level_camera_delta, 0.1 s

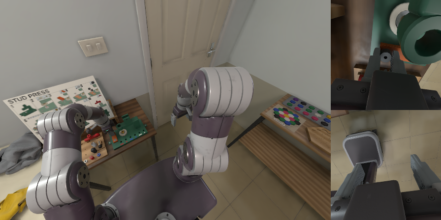R 91 539 369, 0 100 0, 86 0 52, 94. L -375 699 369, 0 100 0, 52 0 -86, 23. Base. Camera 734, 0 77 64, 100 0 0

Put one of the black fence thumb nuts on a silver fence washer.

R500500500500500500500 L501501500500500500515 B500500500
